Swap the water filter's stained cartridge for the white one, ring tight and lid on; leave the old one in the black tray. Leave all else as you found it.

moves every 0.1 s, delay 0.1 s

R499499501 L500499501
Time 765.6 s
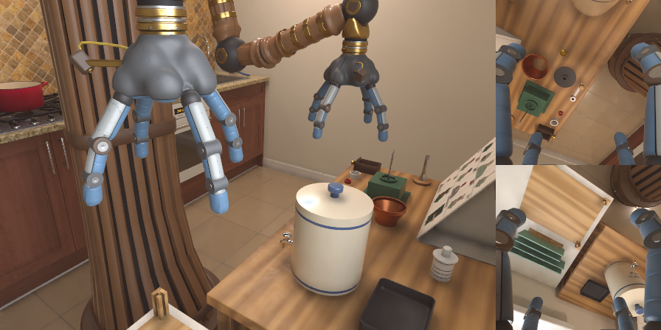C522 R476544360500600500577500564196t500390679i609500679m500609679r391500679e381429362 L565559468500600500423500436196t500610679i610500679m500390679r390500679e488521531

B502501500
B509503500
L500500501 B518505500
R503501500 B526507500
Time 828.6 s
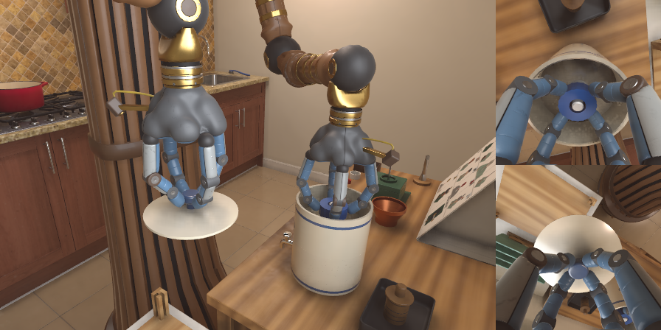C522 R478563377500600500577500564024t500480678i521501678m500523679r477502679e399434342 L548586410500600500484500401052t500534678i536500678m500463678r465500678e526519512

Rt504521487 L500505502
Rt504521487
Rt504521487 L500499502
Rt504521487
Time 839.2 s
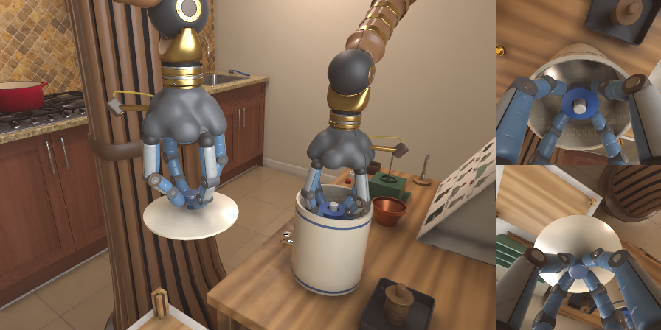C522 R478563377500600500577500564024t500480678i521501678m500523679r477502679e399434342 L548588411500600500552500414058t500540679i537499679m499462679r459500680e589458487

Rt504521487 L500498501500457500500t500502499i503500500m500497500r499500499e496517511
Rt504521487 L499499502500453500500t500501500
Rt504521487 L499500501500452500500
Rt504521487 L499500501500452500500e492522512
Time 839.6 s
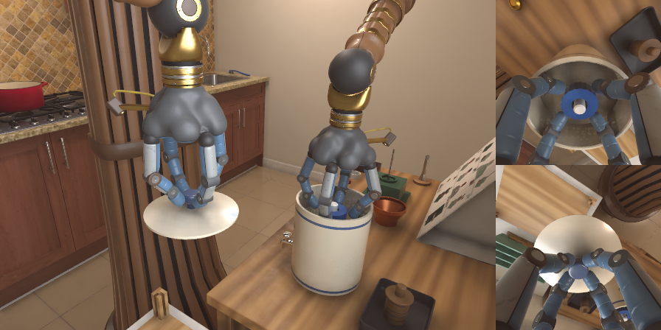C522 R478563377500600500577500564024t500480678i521501678m500523679r477502679e399433342 L548587411499600500591501459062t500541678i539499679m499460679r458499679e588464492

Rt504521487 L500500501500453499500
Rt504521487 L499499501500453499500
Rt504521487 L499499501500453500500
Rt504521487 L499500501500453500500m500501500
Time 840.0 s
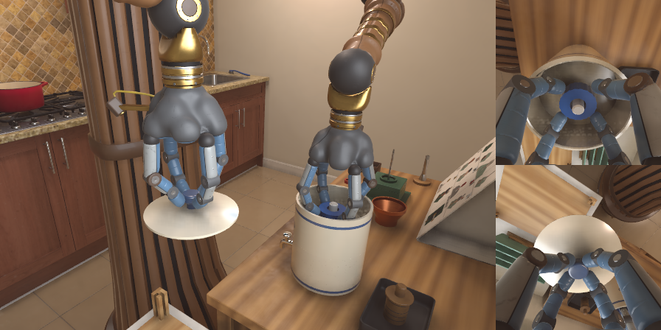C522 R478563377500600500577500564024t500480678i521501678m500523679r477502679e399434342 L548587411499600501591500540063t500541679i540499679m499459679r458500679e583477501

Rt504521487 L500500501500453499500i502500500m500500499e485522510
Rt504521487 L500500501500453499500m500500499
Rt504521487 L499500501500453499500m500499500
Rt504521487 L499501501500453499500e481524509
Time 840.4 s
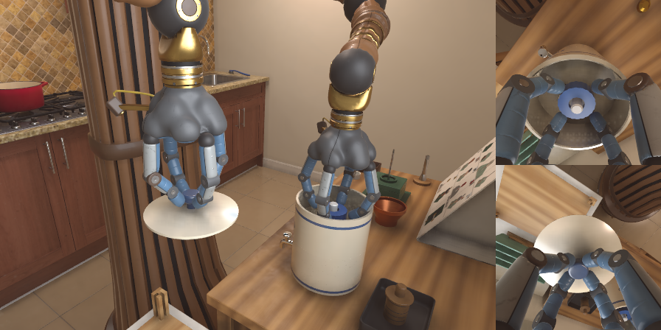C522 R478563377500600500577500564024t500480678i521501678m500523679r477502679e399433342 L548587410499600501549500587063t500541679i541499679m500459678r459500679e578484505

Rt504521487 L500501501500453499500t500496500i495501500m500503501r504501500
Rt504521487 L499500501500454499500i495501500
Rt504521487 L500500502499463500500t500496500m500505500r504501500e482517506
Rt504521487 L500500502499481500500t500496500i500499500m500502500r504500500
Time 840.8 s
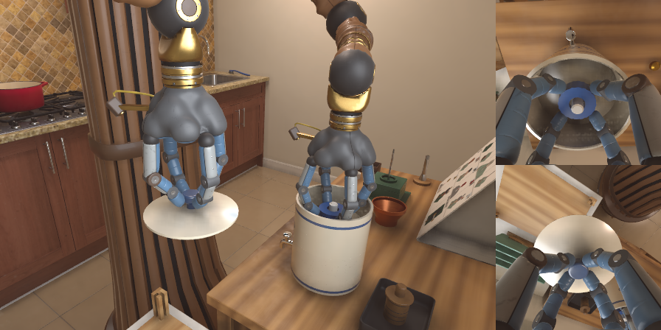C522 R478563377500600500577500564024t500480678i521501678m500523679r477502679e399434342 L548588410499600501480499598058t500538679i539501679m500460679r462500679e568496511

Rt504521487 L500499502500504499500t500501500i500499499m500500499r504500500
Rt504521487 L500500501500528499500t500497499i494499498m500506498r504500499
Rt504521487 L500500501500542500500t500489495i479501492m501520492r516499493
Rt504521487 L500499501500546500500t500479490i468500485m501532485r528499485e522475486
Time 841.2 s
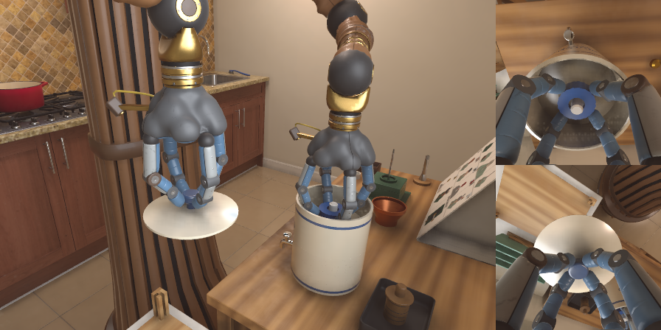C522 R478563377500600500577500564024t500480678i521501678m500523679r477502679e399434342 L548588410500600500498500600056t500536679i539500679m499461679r464501679e569495511

Rt504521487 L500499501500546501500t500477489i464500482m501536482r533499482
Rt504521487 L499499502500546501500
Rt504521487 L499498502500545500500r531498483e517475484
Rt504521487 L499498502500545500500m503535482
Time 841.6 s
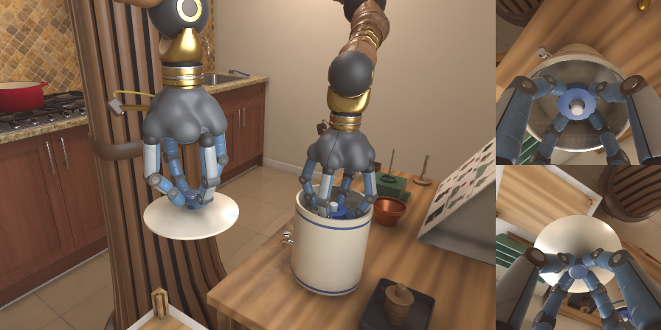C522 R478563377500600500577500564024t500480678i521501678m500523679r477502679e399434342 L548588410500600500564500577052t500534678i537499678m497462678r465502678e578485505

Rt504521487 L499498502500546501500i466501482m504535482r532497483
Rt504521487 L499498503500546501500
Rt504521487 L499498503500537500500e509481484
Rt504521487 L499498503500518500500
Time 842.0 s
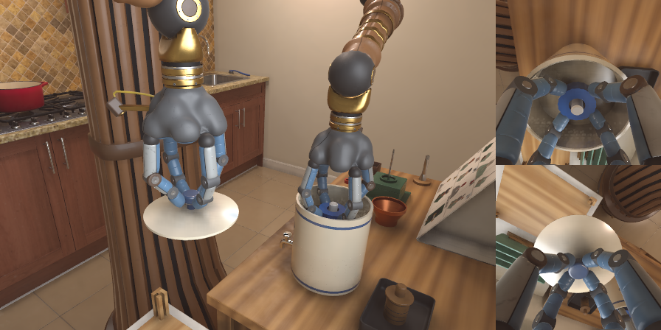C522 R478563377500600500577500564024t500480678i521501678m500523679r477502679e399434342 L548588410500600500599500512052t500534678i537499678m497462678r465502678e585472497

Rt504521487
Rt504521487
Rt504521487 Lt500479489m505535482r532496483
Rt504521487 L499498504500503500500
Rt504521487 L499498504500510500500
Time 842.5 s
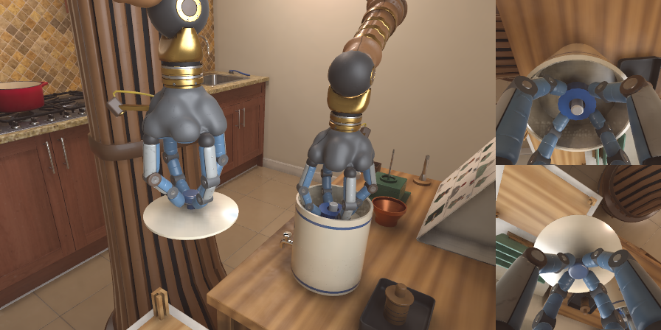C522 R478563377500600500577500564024t500480678i521501678m500523679r477502679e399434342 L548588410500600500600500508052t500534678i537500678m497462678r465502678e585472497

Rt504521487 L499498504501515500500
Rt504521487 L499498504501516500500
Rt504521487 L499498504500517500500
Rt504521487 L499498504500517500500
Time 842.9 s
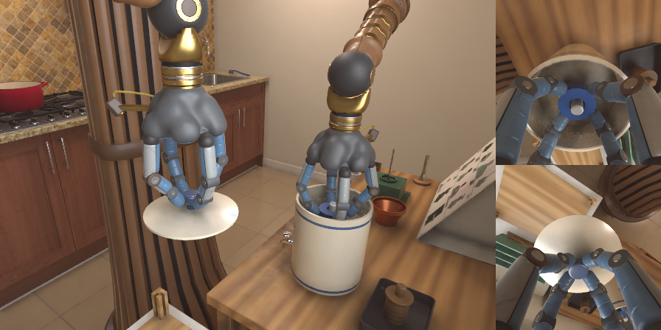C522 R478563377500600500577500564024t500480678i521501678m500523679r477502679e399434342 L548588410500600500599500485052t500534678i537500678m497462678r465502678e586468494

Rt504521487 L500498504500517500500m506535482r532495483
Rt504521487 L500498504500517500500
Rt504521487 L500498504501517500500e502489491
Rt504521487 L500498504501517500500e501490490
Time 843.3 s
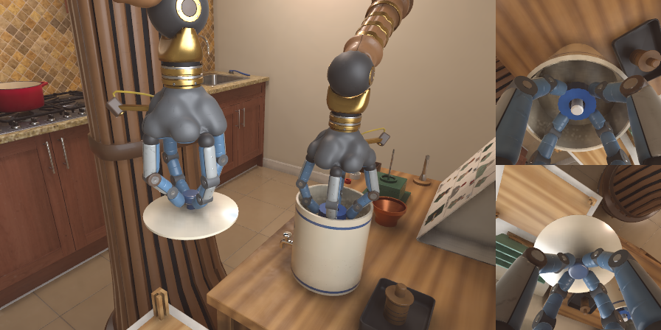C522 R478563377500600500577500564024t500480678i521501678m500523679r477502679e399434342 L548588410500600500592500462052t500534678i537500678m497462678r465502678e587466493

Rt504521487 L500498504500514500500e501493493
Rt504521487
Rt504521487 Li467503482m509535481r532492483
Rt504521487
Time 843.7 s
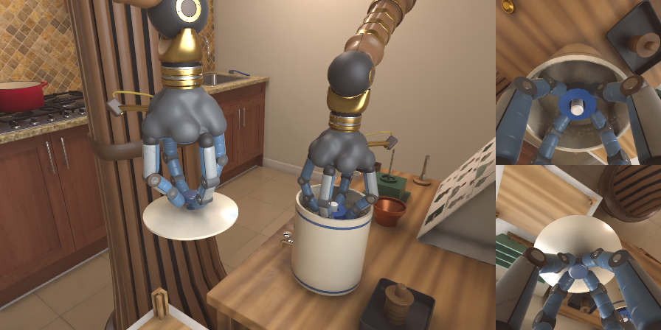C522 R478563377500600500577500564024t500480678i521501678m500523679r477502679e399434342 L548588410500600500584500446052t500534678i537498678m496462678r465503678e588463490

Rt504521487
Rt504521487 L500499502500500500500i467504482m510535481r532491483
Rt504521487
Rt504521487
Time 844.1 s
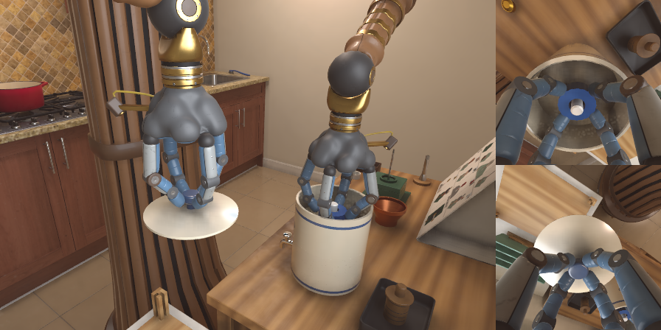C522 R478563377500600500577500564024t500480678i521501678m500523679r477502679e399433342 L548588410500600500585500447052t500534678i537499678m496462678r465502678e588463490

Rt504521487
Rt504521487 L500499502500500500500m510535481r532490482
Rt504521487
Rt504521487 L500499502
Rt504521487
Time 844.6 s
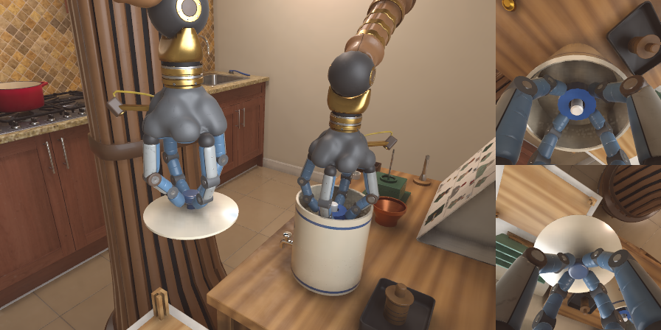C522 R478563377500600500577500564024t500480678i521501678m500523679r477502679e399434342 L548588410500600500585500448052t500534677i537499678m497462678r465501678e588463490

Rt504521487 L500499502500500500500t499480490i466504482m510535481r532491483
Rt504521487
Rt504521487
Rt504521487
Rt504521487 Lt499483492i470503486m507531485r528493486
Rt504521487 L500499503500500500500t500493497i487501495m504514495r512496495
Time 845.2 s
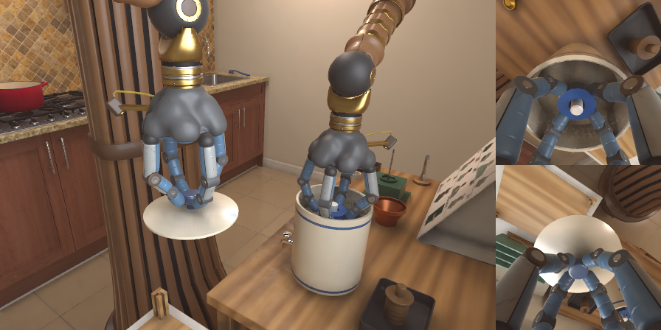C522 R478563377500600500577500564024t500480678i521501678m500523679r477502679e399434342 L548588410500600500586500449052t500534678i537500678m498462678r465501678e588463490

Rt504521487 L500498504500499500500t500501500i500500501m500500501r500500501
Rt504521487 L500498505500497500500t500501500i501500500m500499500r499500500
Rt504521487 L500498504500496499500t500501500i502500500m500498500r499500500
Rt504521487 L500492503t500501499i502500499m501498499r499499499
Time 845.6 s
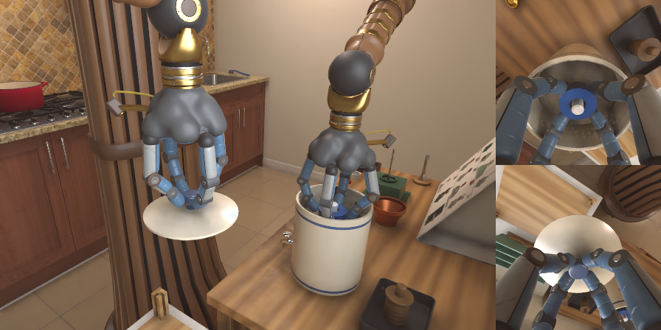C522 R478563377500600500577500564024t500480678i521501678m500523679r477502679e399434342 L548588410500600500588500452057t500537678i538500679m497460679r462502679e588464491

Rt504521487 L499483503t500499499i501500499m501500499r502499498
Rt504521487 L500475502t500506500i506500500m501495500r495499499
R500498502t504521487 L500472501500501501500t500507501m501495500r493499500
R508498505t504520487 L503467508t500507501m502495500
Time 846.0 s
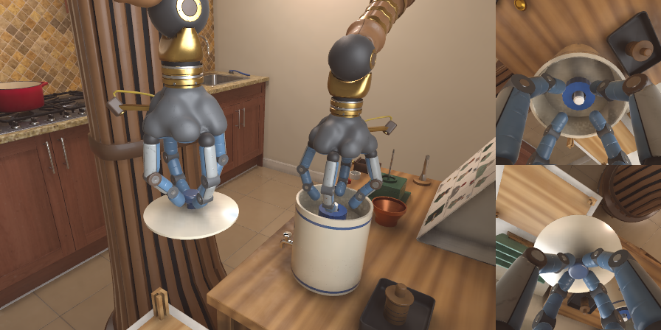C522 R478563377500600500577500564024t500480678i521501678m500523679r477502679e399434342 L548580410500600499588500453062t500540678i542500678m498458679r460501678e590460492

R518498510t504520487 L508462516501501500500m502499500r497499500e515475513
R529498517t504521487 L515469527499502497500t500507500i506500500m501495500r494500500e517474522
R539498522t504521487 L520480537497501495500t500512500i511500500m500489500r489500500e516480532
R544498525t504521487 L523490544497501493500t500514500i514500500m500486500r486500500
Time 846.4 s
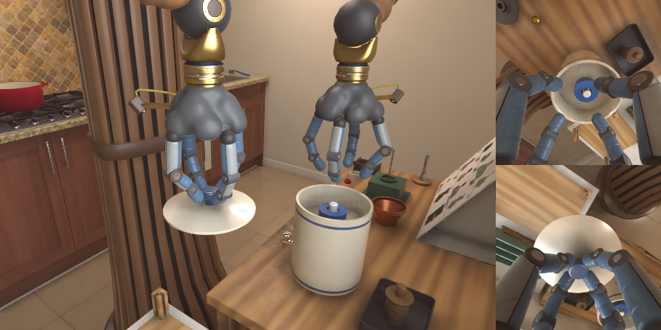C522 R487563381500600500577500564024t500480678i521501678m500523679r477502679e406436342 L553566419503600498587496451075t500547679i547500679m500453679r453500678e597450500

R544497525t504521487 L524496546497501493500
R544497524t504521487e545509511 L523499545496501493500r494500500
R543498524t504521487e546507513 L522500544496501493500
R543498523t504521487 L523500544498501495500
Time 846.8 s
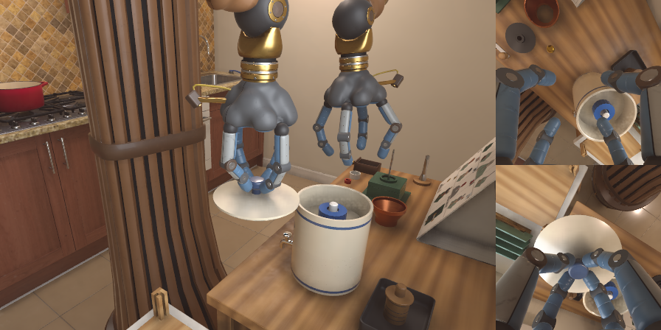C522 R508562392499600500577500564024t500480678i521501678m500523679r477502679e426441346 L565564438514599491585484450099t500559679i559500679m500441679r441500678e603445519

R542498522t504521487 L523500544500501497500
R542498522t504521487e541509519 L523499543501501499500
R542498522t504521487e541506521 L522499543501501500500
R541499522t504521487e539507523 L523499542501501500500
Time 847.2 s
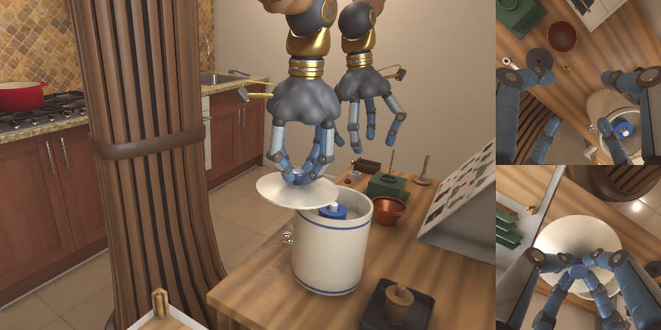C522 R531563403499600500577501564024t500480678i521501678m500523679r477502679e450446356 L578564459517598490583480449099t500559679i559500679m500441679r441500678e604436543

R540501521t504521487e536509524 L521499541e496486538
R533506518t504521487e531510523 L518499536500501500500e491498542
R524510514t504521487e523511520 L515499530e491498534
R512512507t504521487e513510514 L510499522501501499500e494496521
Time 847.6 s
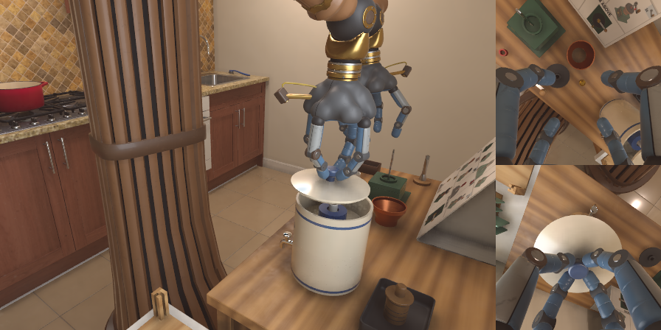C522 R547566411499600500577501564024t500480678i521501678m500523679r477502679e464450365 L587564476517598490583480447099t500559679i559500679m500441679r441500678e601432561

R502512501t504521487e505508508 L506499514e495500514
R497507498t504521487 L502499506e497502508
R497501499t504521487 L500499502e500500501
Rt504521487r532502478 L499499501500500500500e501498500
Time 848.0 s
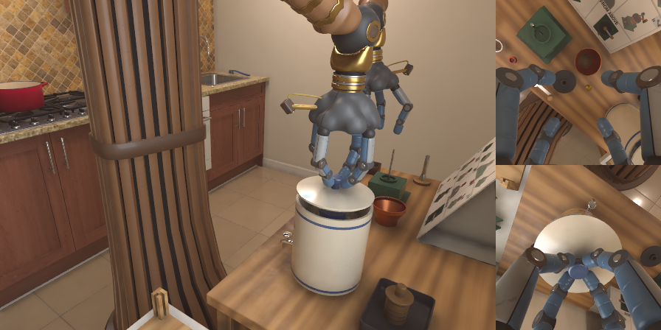C522 R547570411500600500577500564024t500480678i521501678m500523679r477502679e465452367 L590564479517598490582480446099t500559679i559500679m500441679r441500678e600432566

Rt504521487 Le501499498
Rt504521487 L499499501
Rt504521487
Rt504521487 L497498500
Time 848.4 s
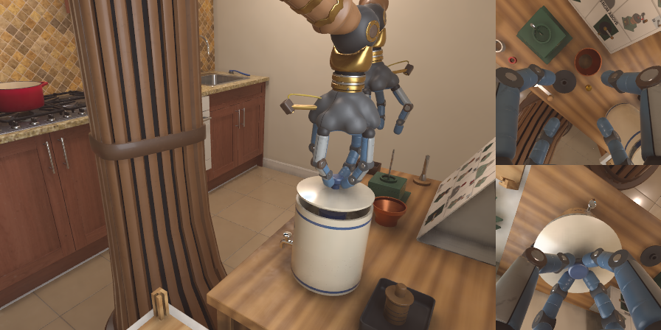C522 R548570411500600500577500564024t500480678i521501678m500523679r477502678e465452367 L590564479517598490582480446099t500559679i559500679m500441679r441500678e600432566

R497498499t504521487 L496498499
Rt504521487
Rt504521487
Rt504521487 L498499500
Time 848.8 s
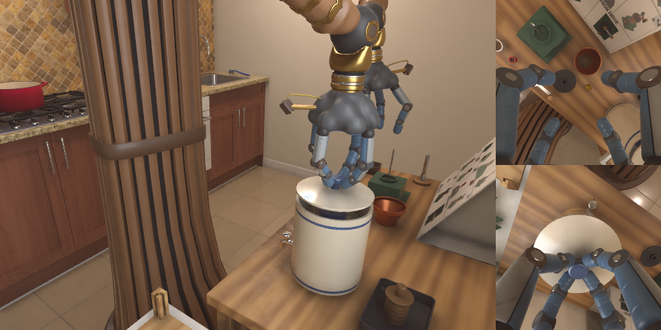C522 R547570411500600500577500564024t500480678i521501678m500523679r477502678e464452367 L589564479517598490582480446099t500559679i559500679m500441679r441500678e600432566

Rt504521487
R498500500t504521487
R499507499t504521488r532502479
R499513499t504521488
R498512500t504521487
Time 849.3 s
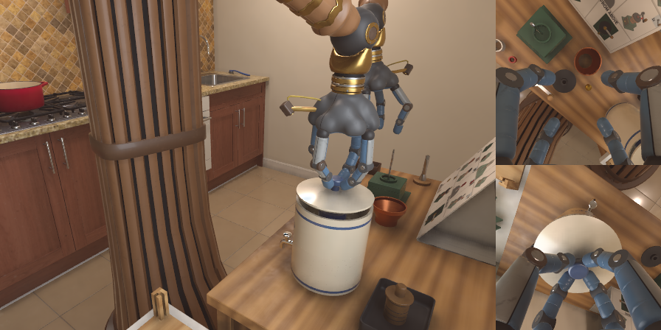C522 R547572410500600500577500564024t500480678i521501678m500523679r477502678e464453367 L589564479517598490582480446099t500559679i559500679m500441679r441500678e600432566

R498509499t502515492i483501491m497475485r524502486
R498505500t501505498i495501498m499492497r507501497
Rt500499500i501500500m500501500r499500500
Rt500499500i501500500m500501500r499500500
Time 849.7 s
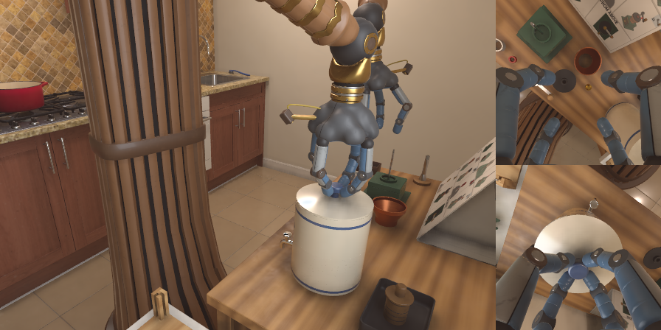C522 R548575410500600500577500564026t500479678i521501679m500524679r476502679e465456369 L589564479517598490582480446099t500559679i559500679m500441679r441500678e600432566

Rt500498500i502500500m500502500r499500500
R498504500t500498500i502500500m500502500r498500500
Rt500494499i508500499m500506499r494500499
Rt500488500i512499500m500511500r489499500
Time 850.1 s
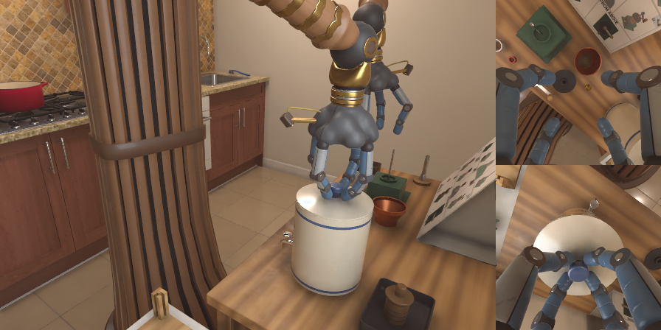C522 R548576410500600500577500564030t500476679i524501679m500526679r474501679e465457369 L589564479517598490582480446099t500559679i559500679m500441679r441500678e600432566

Ri511499500m500509500
Rr494499501
hold
hold
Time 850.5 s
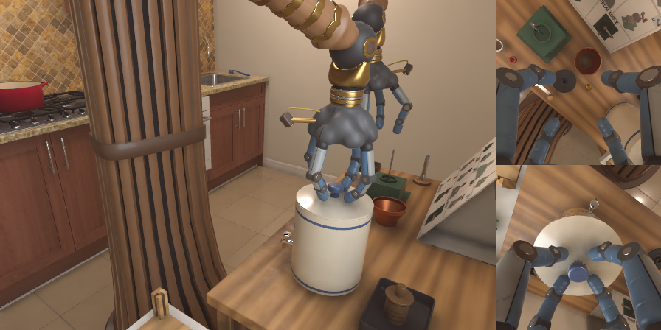C522 R547576410500600500577500564051t500465679i535500679m500535679r464501679e465456369 L589564479517598490582480446099t500559679i559500679m500441679r441500678e600432566

hold
R498500500
hold
hold
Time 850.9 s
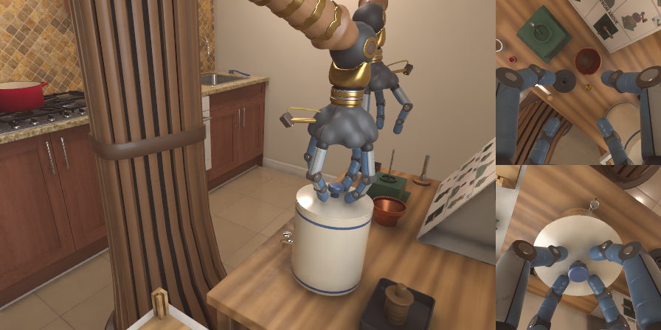C522 R548576410500600500577500564052t500464679i536500679m500536679r464500679e465456369 L589564479517598490582480446099t500559679i559500679m500441679r441500678e600432566

R498497500
R498488499
R498476500t500497500i503500500m500503500r497500500e502486494
R495466501t500491500i509500500m500509500r492500500e500479490
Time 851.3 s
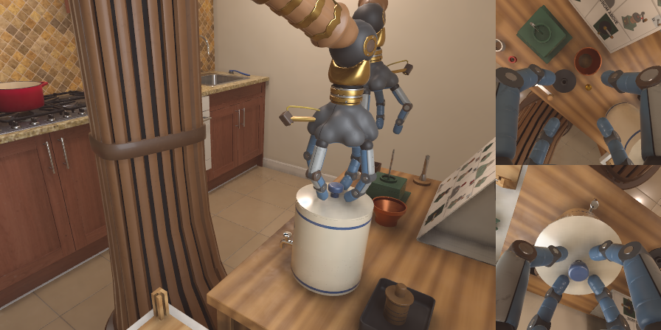C522 R547574410500600500577500564052t500464679i536500679m500536679r464500679e464455368 L589564479517598490582480446099t500559679i559500679m500441679r441500678e600432566

R491462502t500486500i514500500m500514500r487500500e496479488
R485466504e493482488
R481474505t500494500e492486489 L498499500
R482482505
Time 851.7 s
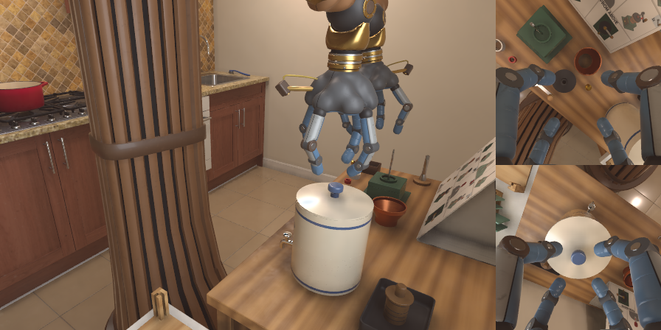C522 R543558411500600500577500564078t500451679i548500679m500548679r452500679e460444361 L589564479517598490582480446099t500559679i559500679m500441679r441500678e600432566

R487489504
R493495502
R497498500
hold
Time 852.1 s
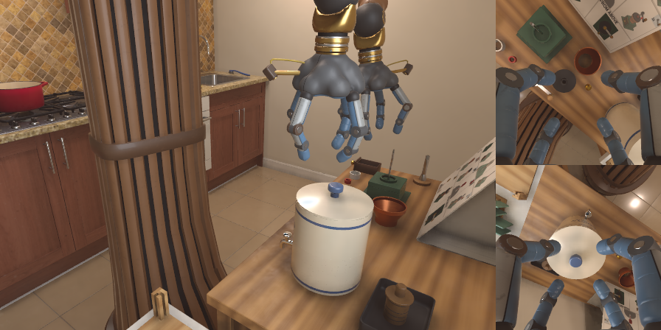C522 R539554413500600500577500564080t500450679i550500679m500550679r451500679e458443359 L589564479517598490582480446099t500559679i559500679m500441679r441500678e600432566

hold
hold
hold
hold
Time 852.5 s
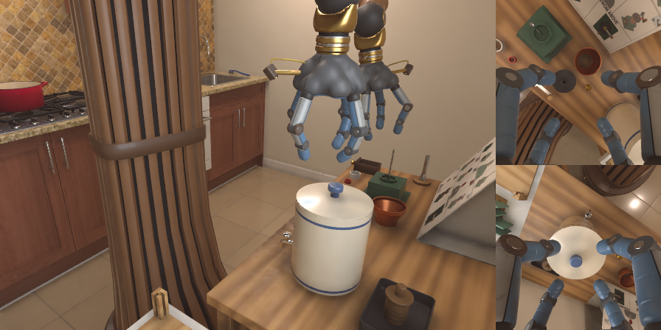C522 R539554412500600500577500564080t500450679i550500679m500550679r451500679e458443359 L589564479517598490582480446099t500559679i559500679m500441679r441500678e600432566

hold
hold
hold
hold
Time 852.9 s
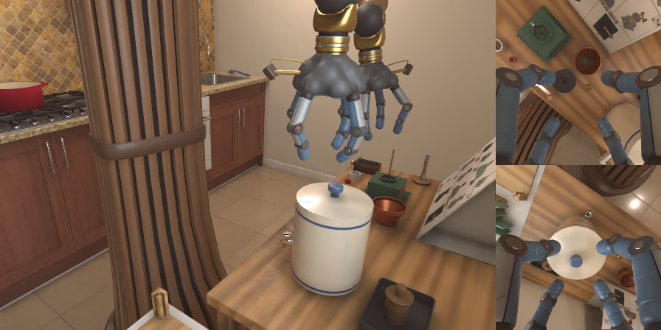C522 R539554412500600500577500564080t500450679i550500679m500550679r451500679e458443359 L589564479517598490582480446099t500559679i559500679m500441679r441500678e600432566

hold
hold
hold
hold
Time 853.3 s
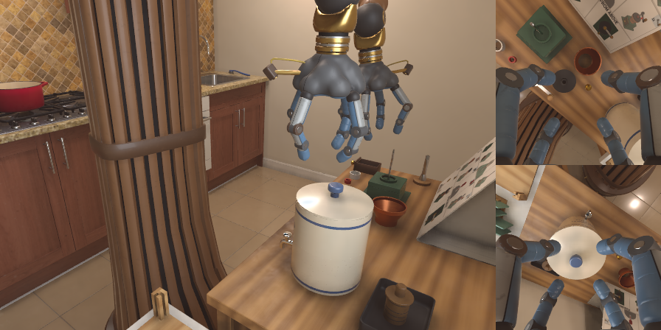C522 R539554412500600500577500564080t500450679i550500679m500550679r451500679e458443359 L589564479517598490582480446099t500559679i559500679m500441679r441500678e600432566

done
